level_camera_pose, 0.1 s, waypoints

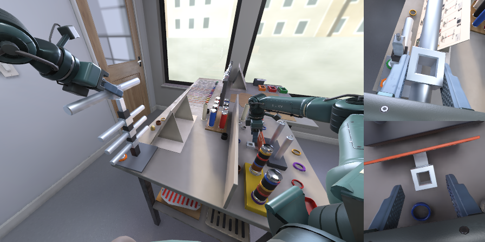R 396 443 506, 20 98 -8, -34 0 -94, 58. L -218 136 365, 23 68 70, 95 0 -32, 40. Base. Head -23 34. Camera 525, 0 56 83, 100 0 0
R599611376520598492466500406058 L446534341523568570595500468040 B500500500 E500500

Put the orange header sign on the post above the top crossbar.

R600620377520598493466500406058 L442534351523568570595500469030 E501500
